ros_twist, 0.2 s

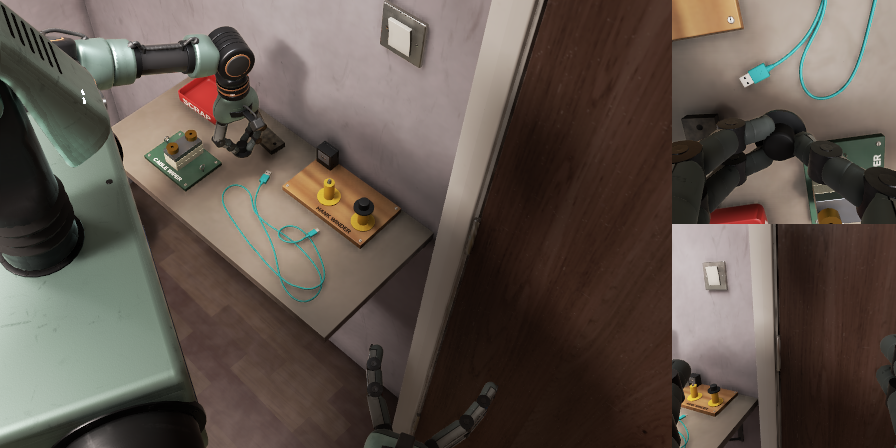R 410 -94 335, 70 71 7, 71 -70 4, 126, tips 0 -75 146, 12 74 147, -12 74 147. L 354 575 96, 0 1 -100, -97 -24 0, 11, tips 0 13 144, 12 -14 146, -12 -14 146. Base. Camera 134 -403 1195, 24 54 -81, 93 -37 2

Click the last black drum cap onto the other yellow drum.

right_twist: {linear: {x: 0.000, y: 0.000, z: 0.000}, angular: {x: 0.00, y: 0.00, z: 0.00}}
right_gripper: {position: 0.126}
right_thumb: {thumb_x: 0.000, thumb_y: 0.000, thumb_z: 0.000}
right_index: {index_x: 0.000, index_y: 0.000, index_z: 0.000}
right_middle: {middle_x: 0.000, middle_y: 0.000, middle_z: 0.000}
left_twist: {linear: {x: 0.122, y: -0.109, z: 0.054}, angular: {x: 0.01, y: 0.00, z: -0.72}}
left_gripper: {position: 0.000}
left_thumb: {thumb_x: 0.000, thumb_y: 0.000, thumb_z: 0.000}
left_index: {index_x: 0.000, index_y: 0.000, index_z: 0.000}
left_middle: {middle_x: 0.000, middle_y: 0.000, middle_z: 0.000}
cmd_vel: {linear: {x: 0.000, y: 0.000}, angular: {z: 0.00}}
